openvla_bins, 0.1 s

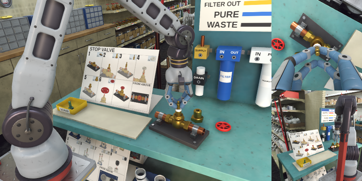R 162 46 781, 8 90 43, -100 5 8, 7, tips 19 -9 146, 18 13 146, -18 7 146, -18 -4 146. Camera 514, -7 -90 -43

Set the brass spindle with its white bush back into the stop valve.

128 128 128 128 128 128 15 128 128 128 128 129 128 128 129 128 128 127 128
